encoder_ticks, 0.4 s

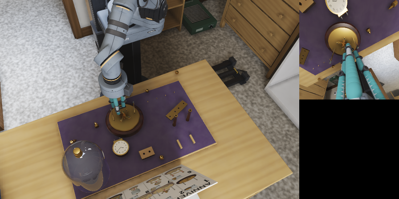R joints -41 86 37 87 -18 66 -72, 470 -188 99, -1 0 -100, 17 -99 0, 31. Torso joints 730. Base. Camera 1005 -293 975, -49 23 -84, 41 91 0
1576,3029,2468,3037,1838,2801,1227,31,730,0,0,2048

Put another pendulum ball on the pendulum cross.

1432,3120,2377,3166,1849,2758,1431,31,730,0,0,2048
